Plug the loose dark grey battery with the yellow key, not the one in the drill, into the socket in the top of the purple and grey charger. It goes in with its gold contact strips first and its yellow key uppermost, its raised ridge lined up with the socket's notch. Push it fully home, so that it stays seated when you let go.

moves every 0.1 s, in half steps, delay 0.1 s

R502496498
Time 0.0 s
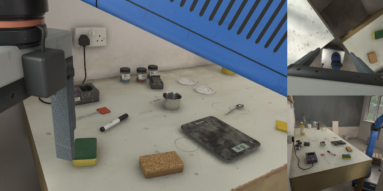C524 R473560304500600500527500596128

R506502523
R516508564500502502500
R524512597500504502500
R527514613502504502500
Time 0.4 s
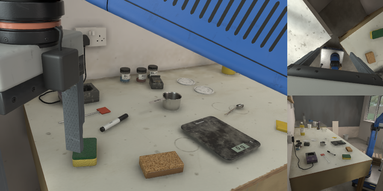C524 R475561313500600499528501596128

R527516619502506502500
R529514621503506504500
R529514621505506503500
R529516619505506503500
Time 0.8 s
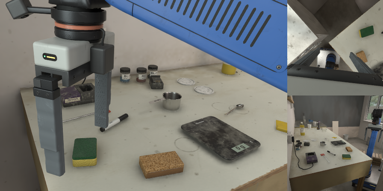C524 R481565338498600499531502595128

R527516619505508503500
R527516621505508503500
R527516621505508503500
R527516621505510503500
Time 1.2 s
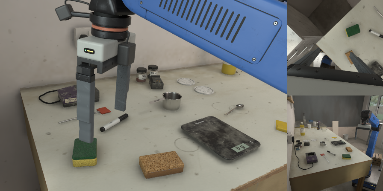C524 R486570364495600500536502593128

R527514621505512505500
R527514621505512505500
R527516621507512505500
R527516621507512505500
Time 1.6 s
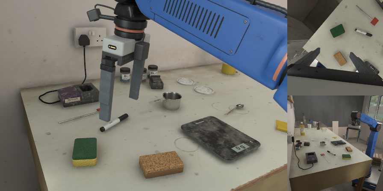C524 R492574390491600502544502590128

R527516621505512505500
R525516621505514505500
R525514621507516505500
R525516621507516507500
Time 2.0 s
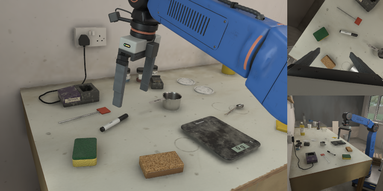C524 R498578415488599506552501586128

R525516621507516507500
R525516623507518507500
R525516621507518507500
R527516621510520508500
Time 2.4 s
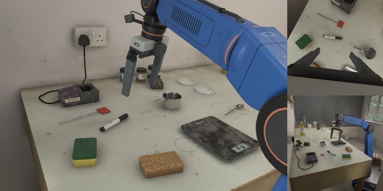C524 R503582442484598511562501578128

R527514623510520508500
R527514623510522508500
R525518623512524508500
R525516621512524508500
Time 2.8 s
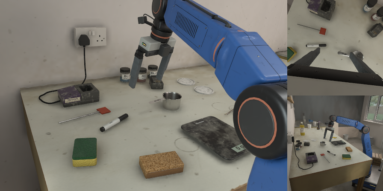C524 R509587468480596520573501568128

R527516621512526508500
R527518623514528508500
R527516623516528507500
R527516623516530509500
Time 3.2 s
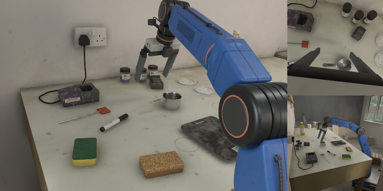C524 R515591494480593531585500553128

R529518623518534509500
R529520623522538508500
R527520613523538506500
R524520595523540506500
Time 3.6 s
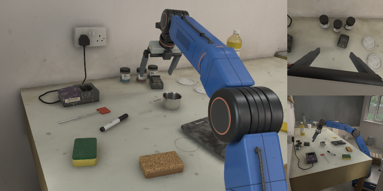C524 R522597521485587547595500530128

R515512560517530505500
R507504525511514502500
hold
hold
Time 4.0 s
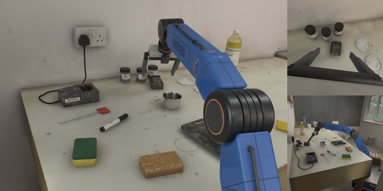C524 R525600532492582557599500513128

hold
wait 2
R501492496
R501490496
hold
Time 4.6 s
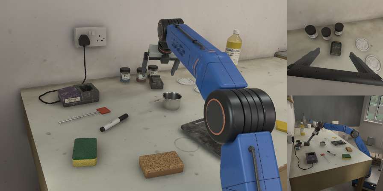C524 R524600532492582557599500513128

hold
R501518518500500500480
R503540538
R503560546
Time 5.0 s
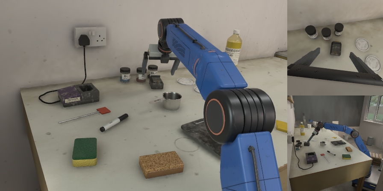C524 R525600533492582557599500513128

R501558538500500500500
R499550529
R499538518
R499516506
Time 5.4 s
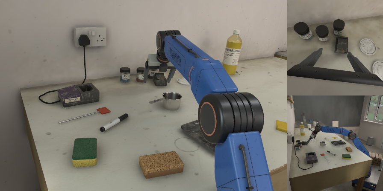C524 R525614542492582557599500513108

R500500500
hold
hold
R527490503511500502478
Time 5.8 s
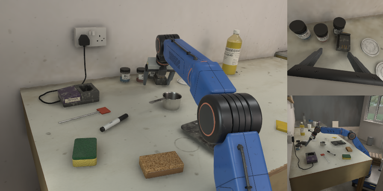C524 R524617543492582557599500513108

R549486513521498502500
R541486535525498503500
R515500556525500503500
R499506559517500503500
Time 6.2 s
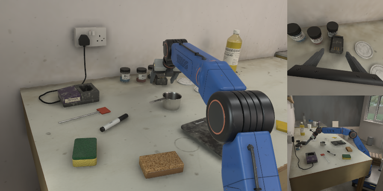C524 R531616549490573567599500514086

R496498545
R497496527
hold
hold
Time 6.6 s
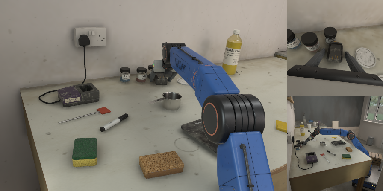C524 R531617557490570571599500514086

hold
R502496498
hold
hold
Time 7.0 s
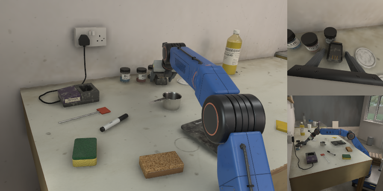C524 R531617557490570571599500514086

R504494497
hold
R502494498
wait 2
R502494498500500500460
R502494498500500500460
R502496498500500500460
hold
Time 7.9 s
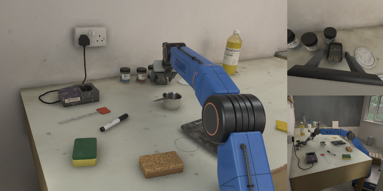C524 R531617557490570571599500514086

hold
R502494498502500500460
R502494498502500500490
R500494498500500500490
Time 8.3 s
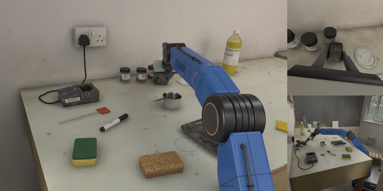C524 R531617557490569571599500514061

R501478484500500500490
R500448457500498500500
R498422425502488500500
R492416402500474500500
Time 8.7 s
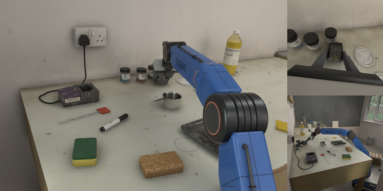C524 R531613554489570571599500515061

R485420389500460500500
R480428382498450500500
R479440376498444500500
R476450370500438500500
